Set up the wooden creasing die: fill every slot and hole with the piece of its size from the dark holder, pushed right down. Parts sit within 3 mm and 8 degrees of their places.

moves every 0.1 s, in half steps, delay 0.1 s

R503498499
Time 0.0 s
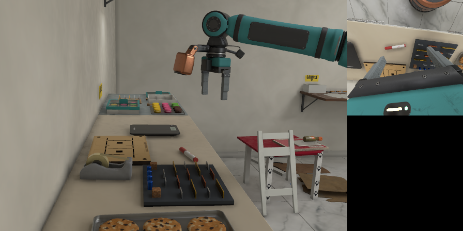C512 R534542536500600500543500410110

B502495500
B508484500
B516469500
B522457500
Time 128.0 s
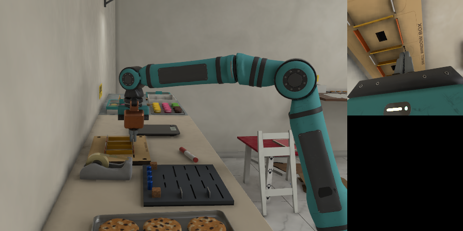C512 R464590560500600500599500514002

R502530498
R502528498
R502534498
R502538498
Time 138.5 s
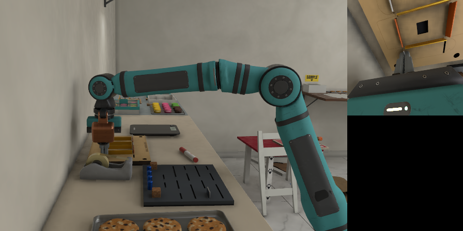C512 R443594530499600499599501514002

R502514498
R502498498
R502494498
hold
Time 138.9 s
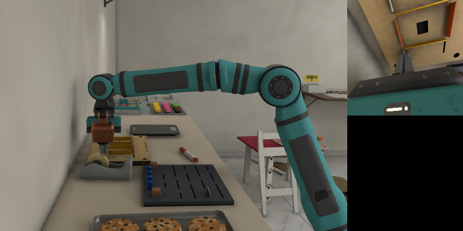C512 R443594530500600500599500514002

hold
hold
R504494499500500500516
hold
hold
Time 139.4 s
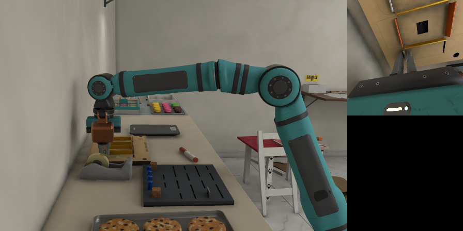C512 R443594530500600500599500514018

R502496500
R502496500
R502486500
R502470498
R505442497
R514418490
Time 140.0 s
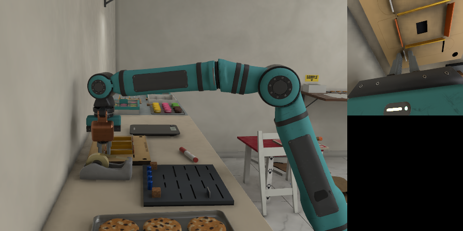C512 R443593530500600500599500514018

R536408471
R564412446
R590436424500502500500
R606462408
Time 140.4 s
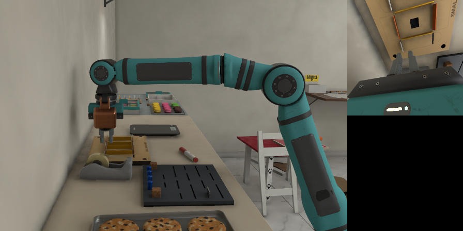C512 R447581527500600500599500514018

R615482403500502500500
R617492399500502500500
R619496399
R618496397500502500500
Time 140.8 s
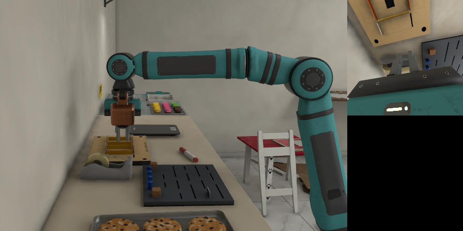C512 R463576512500600500599500513018

R620498396500502500500
R620496398
R619498398
R619498397498502500500
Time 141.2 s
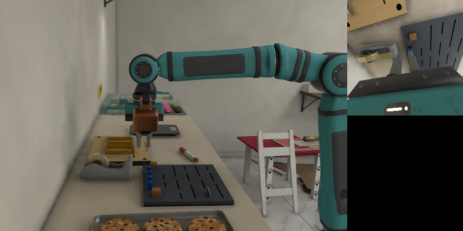C512 R481576496500600501599500512018

R619498397
R619498397498502500500
R620498399
R620500399500502500500
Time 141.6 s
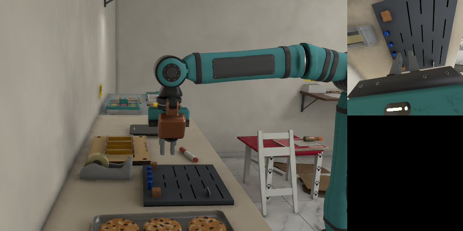C512 R499576481500600500599500511018

R615508402
R609520407
R586538427498502498500
R562554448
